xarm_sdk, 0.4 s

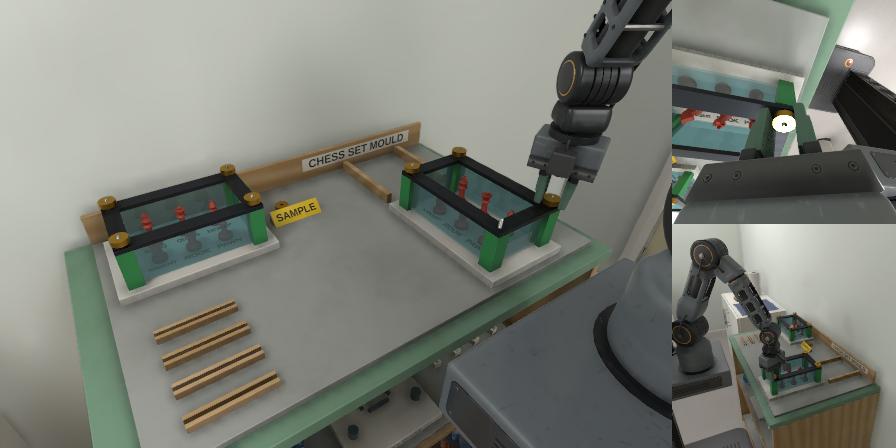R 336 -186 122, 1 0 -100, -92 -39 0, 26. Base. Camera 11 418 495, 70 -41 -58, -52 -85 -1
arm.set_servo_cartesian([336.3, -185.6, 122.0, -179.7, -0.2, -66.9])
arm.set_gripper_position(237)
base.move(0.0, 0.0, 0.0)

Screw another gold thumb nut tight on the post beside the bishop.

arm.set_servo_cartesian([336.3, -185.5, 121.9, -179.8, -0.2, -67.7])
arm.set_gripper_position(397)
